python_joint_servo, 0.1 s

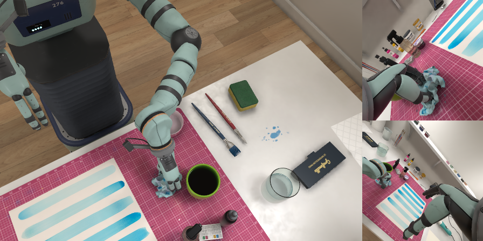R joints 134 66 -69 106 129 -117 109, 527 -114 1091, 0 0 -100, 100 0 0, 81, tips 13 -10 103, 18 89 104, 3 90 105. L joints 87 37 -57 76 67 -87 82, 709 83 766, 0 0 -100, -100 0 0, 29, tips 14 -21 105, 18 -64 105, 4 -62 105. Torso joints 102. Camera 899 -40 1579, -36 28 -89, 52 85 5
right.servo_j([2.344, 1.158, -1.200, 1.851, 2.259, -2.044, 1.906])
right.gripper.move(0.081)
right.move_thumb(0.013, -0.010, 0.103)
right.move_index(0.018, 0.089, 0.104)
right.move_middle(0.003, 0.090, 0.105)
left.servo_j([1.516, 0.638, -0.995, 1.320, 1.177, -1.515, 1.435])
left.gripper.move(0.029)
left.move_thumb(0.014, -0.021, 0.105)
left.move_index(0.018, -0.064, 0.105)
left.move_middle(0.004, -0.062, 0.105)
torso.move(0.102)

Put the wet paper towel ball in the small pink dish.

left.servo_j([1.496, 0.666, -0.994, 1.399, 1.185, -1.555, 1.488])
left.move_thumb(0.013, -0.020, 0.105)
